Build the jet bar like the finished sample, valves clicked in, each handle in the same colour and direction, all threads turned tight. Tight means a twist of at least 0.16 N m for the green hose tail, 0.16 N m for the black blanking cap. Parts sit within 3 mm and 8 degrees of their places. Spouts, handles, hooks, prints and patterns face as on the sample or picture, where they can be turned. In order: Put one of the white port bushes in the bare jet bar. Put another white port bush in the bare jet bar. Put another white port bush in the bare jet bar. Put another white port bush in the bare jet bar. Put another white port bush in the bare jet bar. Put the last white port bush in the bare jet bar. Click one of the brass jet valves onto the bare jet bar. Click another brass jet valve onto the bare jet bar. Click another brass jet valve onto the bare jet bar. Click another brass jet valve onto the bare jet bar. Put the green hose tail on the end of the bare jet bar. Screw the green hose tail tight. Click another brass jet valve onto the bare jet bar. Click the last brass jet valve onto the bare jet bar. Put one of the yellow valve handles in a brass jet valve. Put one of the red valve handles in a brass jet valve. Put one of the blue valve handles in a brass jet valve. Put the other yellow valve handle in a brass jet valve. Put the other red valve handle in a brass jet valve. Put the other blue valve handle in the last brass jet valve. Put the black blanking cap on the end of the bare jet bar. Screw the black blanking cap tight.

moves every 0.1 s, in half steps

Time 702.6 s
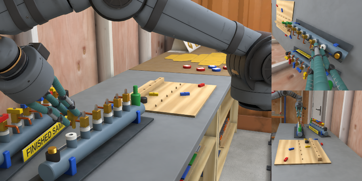C517 R457568422530571564565534432021e491501383

R491512492
R497504497501502504500
hold
hold
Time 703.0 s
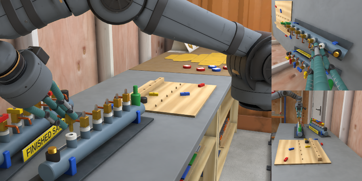C517 R456569421529571564562537431021e491502382

R501504502497498499500
R499510503
R499514503498500501500
R498516501
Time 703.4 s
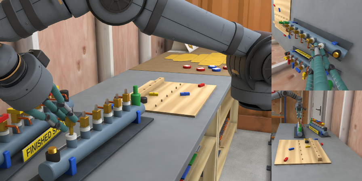C517 R456571422529572563563536431021e491503383

R500516500
R502514499
R503508501
hold
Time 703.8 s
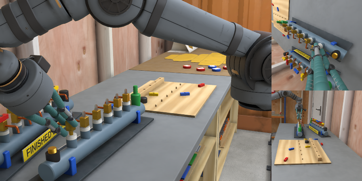C517 R456574422529572563563536431021e490503383

hold
R503512501
R502522499
R502524499
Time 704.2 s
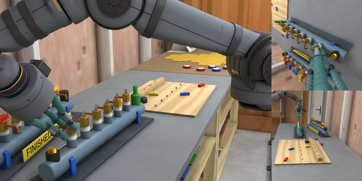C517 R456576422529572564563536431021e490504383

R503522501
R503528501
R503532501
R501532502
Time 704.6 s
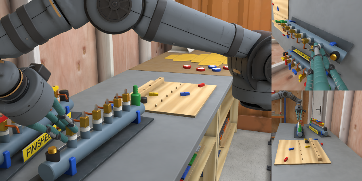C517 R456577422528570565563538432022e489506382

R503526501
hold
hold
R503516501
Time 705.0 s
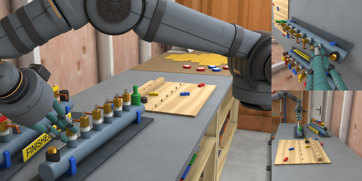C517 R456577422528570565563538432021e489507382

R503508501
R500500500
R500494500
hold
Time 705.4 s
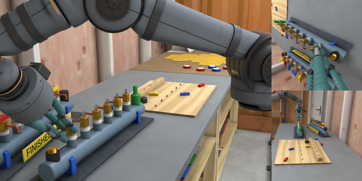C517 R456577422529572563563536431021e490505383

hold
R500494500502500499512
hold
hold
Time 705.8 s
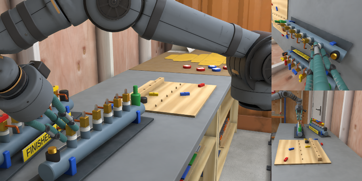C517 R455576422529572564563536431031e490505383

hold
R502502499
hold
hold
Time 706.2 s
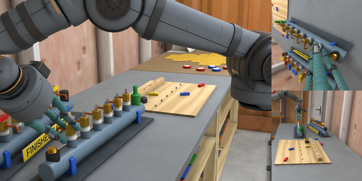C517 R456576422529572564563536431034e490505383

hold
hold
R493484485497500499500
R488464474497498499511
R490440482495494497500
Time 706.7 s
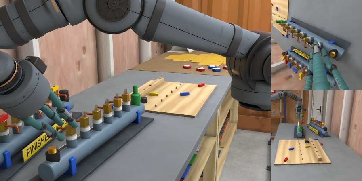C517 R454573419529572563563535431034e490506381

R498422501492490494500
R510416531489488493500
R519424555487488493500
R526446578487488492500
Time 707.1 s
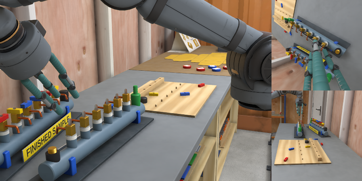C517 R456555424527576559571527434044e494495386

R531470593487486492500
R535488598487486493500
R535498598487486493500
R535504598488486495500
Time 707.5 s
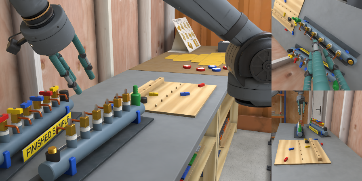C517 R463551445525580555579516441045e502484401

R535506598490488495500
R535506600490488495500
R533508599488486495500
R535508598489486497500
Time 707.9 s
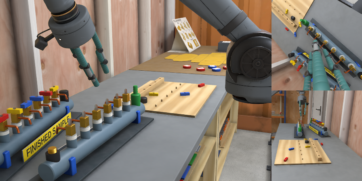C517 R470553467523584550585508448044e509480415

R535508600491486497500
R533506601491486497500
R533508599491486497500
R533508599491486497500
